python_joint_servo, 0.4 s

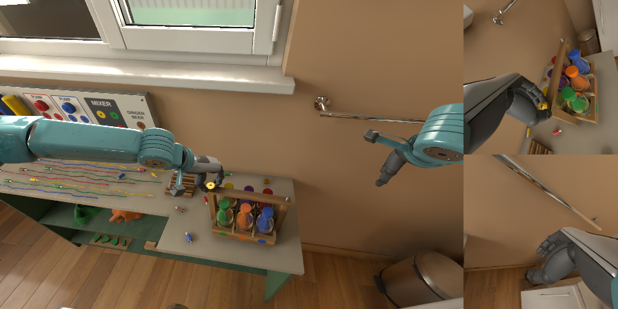R joints 102 64 -98 122 55 -92 97, 467 -336 291, 0 0 -100, 77 -64 0, 40, tips 15 20 124, 21 74 126, 4 74 125. L joints 96 49 -109 120 59 -43 38, 437 121 201, 0 1 -100, -69 72 1, 17, tips 17 -32 124, 21 -63 125, 4 -64 125. Torso joints 380. Base. Camera 126 12 641, 72 10 -69, 14 -99 0
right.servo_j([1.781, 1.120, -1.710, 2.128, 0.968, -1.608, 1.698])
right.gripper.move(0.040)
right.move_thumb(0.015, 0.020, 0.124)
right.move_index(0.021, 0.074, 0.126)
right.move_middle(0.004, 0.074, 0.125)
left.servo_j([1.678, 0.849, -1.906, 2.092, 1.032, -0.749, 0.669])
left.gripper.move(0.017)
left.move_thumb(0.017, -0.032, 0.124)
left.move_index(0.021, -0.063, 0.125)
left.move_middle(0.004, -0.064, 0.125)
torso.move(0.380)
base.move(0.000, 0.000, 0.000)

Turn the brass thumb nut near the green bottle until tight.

right.servo_j([1.785, 1.119, -1.708, 2.127, 0.972, -1.611, 1.695])
right.move_thumb(0.015, 0.019, 0.124)
right.move_index(0.021, 0.075, 0.125)
right.move_middle(0.004, 0.075, 0.125)
left.servo_j([1.713, 0.812, -1.934, 1.860, 1.834, -0.662, -0.508])
left.gripper.move(0.002)
left.move_thumb(0.016, -0.054, 0.116)
left.move_index(0.020, -0.049, 0.120)
left.move_middle(0.004, -0.056, 0.122)
torso.move(0.379)
